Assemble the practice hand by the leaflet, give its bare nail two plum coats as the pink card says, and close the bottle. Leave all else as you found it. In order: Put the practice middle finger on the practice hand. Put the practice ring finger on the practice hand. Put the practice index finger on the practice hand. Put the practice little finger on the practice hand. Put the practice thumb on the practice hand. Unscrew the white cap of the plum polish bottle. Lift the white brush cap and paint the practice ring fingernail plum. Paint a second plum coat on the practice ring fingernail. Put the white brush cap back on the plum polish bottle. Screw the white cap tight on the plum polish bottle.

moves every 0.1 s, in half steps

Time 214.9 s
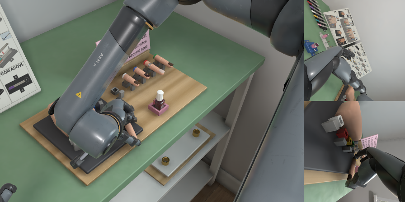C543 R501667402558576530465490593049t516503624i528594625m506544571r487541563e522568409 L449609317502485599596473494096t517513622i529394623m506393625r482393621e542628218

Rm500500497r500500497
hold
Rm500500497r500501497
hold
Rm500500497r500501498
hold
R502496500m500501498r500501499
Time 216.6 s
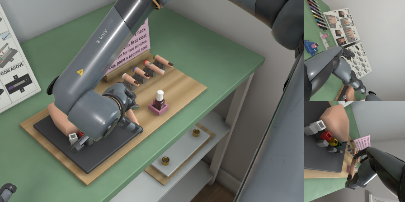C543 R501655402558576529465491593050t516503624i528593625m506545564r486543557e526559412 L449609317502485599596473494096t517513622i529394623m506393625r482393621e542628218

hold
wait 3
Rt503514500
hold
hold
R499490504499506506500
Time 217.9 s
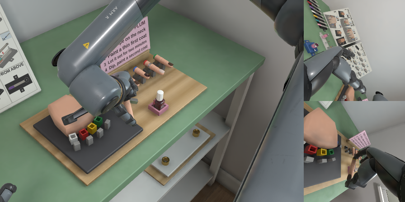C543 R499652406545588515485491598050t517503624i528593625m506545564r486543557e533555417 L449609317502485599596473494096t517513622i529394623m506393625r482393621e542628218

R492496525495522528500
R492498525495520528500
R492498525495520528500
R492498525495522528500
R492500523498522526500
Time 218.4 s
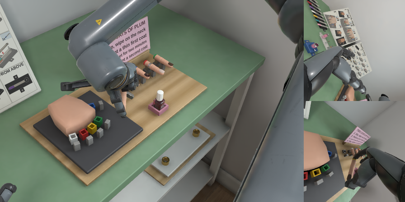C543 R496651413522597504508494600050t517503624i528593625m506545564r486543557e544554422 L449609317502485599596473494096t517513622i529394623m506393625r482393621e542628218

R492500523502520527500
R492500523504522527500
R492500523504522527500
R490500523506520525500
R490500523506522525500
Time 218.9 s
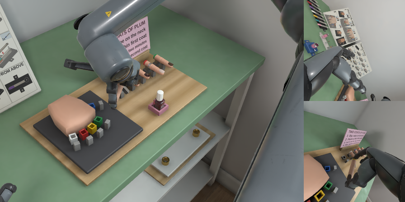C543 R493651419498600506529495596050t517503624i528593625m506545564r486543557e550554424 L449609317502485599596473494096t517513622i529394623m506393625r482393621e542628218

R492500523506522527500
R492500523506522527500
R492500521508522526500
R490500521512520524500
R490502521512520524500
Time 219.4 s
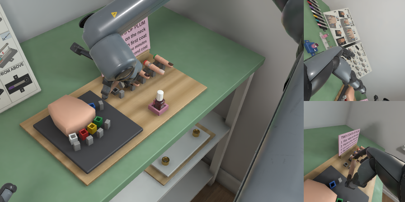C543 R490651426476596516549498587050t517503624i528593625m506545564r486543557e553556426 L449609317502485599596473494096t517513622i529394623m506393625r482393621e542628218

R490502521513522522500
R491502519514522523500
R491504519516522523500
R491508519514522523500
R491514517514520523500
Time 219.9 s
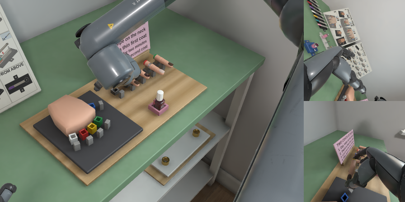C543 R486653432461585535567500574050t517503624i528593625m506545564r486543557e550560425 L449609317502485599596473494096t517513622i529394623m506393625r482393621e542628218

R491526515515518521500t501514500
R494536509513516518500
R497538504508512512500
R498532502505508505500
R500518500
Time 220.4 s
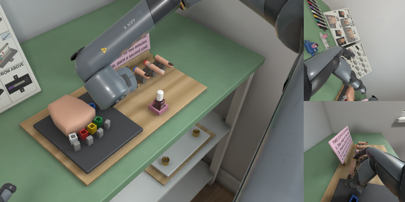C543 R485661434457577547575502566050t516503623i528593625m506545564r486543557e544568423 L449609317502485599596473494096t517513622i529394623m506393625r482393621e542628218

hold
hold
hold
R500500500
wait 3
R500500500497498504500
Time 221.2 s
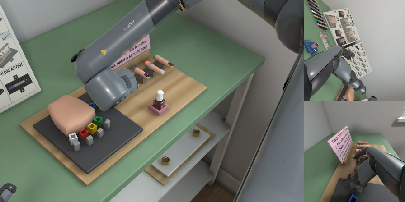C543 R485661434456577547575502566050t516503623i528593625m506545564r486543557e544569423 L449609317502485599596473494096t517513622i529394623m506393625r482393621e542628218

R502498498497496508500
R502498498497494508500
R500502500497496504500
R500506500498498502500
R500510498
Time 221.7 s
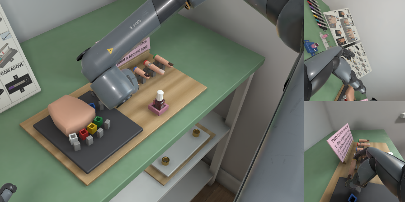C543 R485662434451576543573508568050t516503623i528593625m506545564r486543557e546568424 L449609317502485599596473494096t517513622i529394623m506393625r482393621e542628218

R500510500
R500510500
R500498498
hold
R498494500
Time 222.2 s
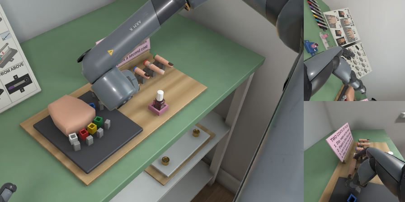C543 R485663434452576543573507568049t516503623i528593625m506545564r486543557e546568424 L449609317502485599596473494096t517513622i529394623m506393625r482393621e542628218

hold
hold
hold
R500498500
R500494500
R500492500
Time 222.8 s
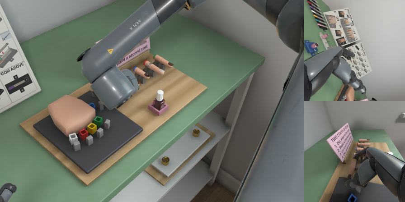C543 R485662434451576543573507568049t516503623i528593625m506545564r486543557e546568424 L449609317502485599596473494096t517513622i529394623m506393625r482393621e542628218

R500500500
R500508500
R502512500
R500510500t503514501
R498512500
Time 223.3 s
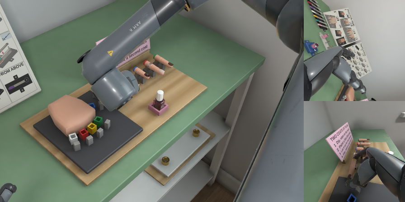C543 R485663434452576543573507568049t516503623i528593625m506545564r486543557e546569424 L449609317502485599596473494096t517513622i529394623m506393625r482393621e542628218

R498508500
hold
hold
Rt502510500i499489501
Rt501503500i500497500
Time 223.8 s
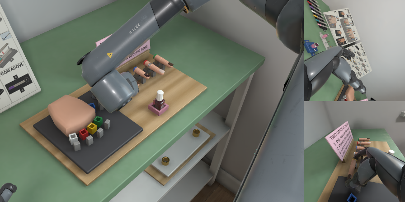C543 R485665434452576543573507568050t517503624i528594625m506545564r486543557e546570424 L449609317502485599596473494096t517513622i529394623m506393625r482393621e542628218

Rt500499500i500501500
Rt500498500i500501500
Rt500498500i500501500
Rt500498500i500502500
Rt500494500i500505500m500499502r500499502
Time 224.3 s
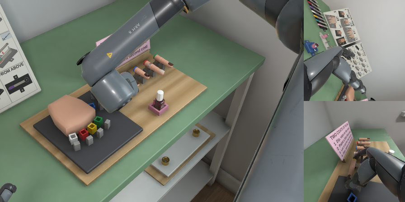C543 R485665434451576543572507568055t517500624i528597625m506545564r486543557e546570424 L449609317502485599596473494096t517513622i529394623m506393625r482393621e542628218

Rt500494500i500503500m500499505r500499505
Rt500495500m500500506r500498506
Rm500500506r500499506
Rm500500505r500499505
Rm500499504
